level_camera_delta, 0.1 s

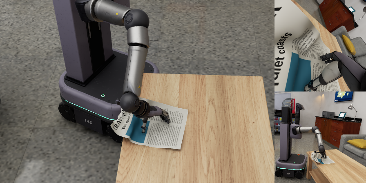R 5 1258 1210, 5 100 -5, 81 -2 58, 81, tips 12 -10 103, 18 89 104, 4 90 106, -11 90 102. Camera 1699, -3 67 74, 100 5 0

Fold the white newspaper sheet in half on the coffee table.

R511502498500527501500t501499499i500500500m499500501r500500500
